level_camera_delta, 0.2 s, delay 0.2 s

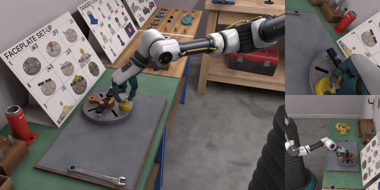R -62 554 747, 0 100 1, -97 0 -25, 9, tips 15 30 124, 15 64 125, 6 44 72, -10 40 64, -21 39 59. Base. Camera 633, 0 58 81, 100 0 0

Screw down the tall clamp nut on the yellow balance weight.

R499500502499426499500t500500500i500500500m500500502r500500502l500500500 B500500500
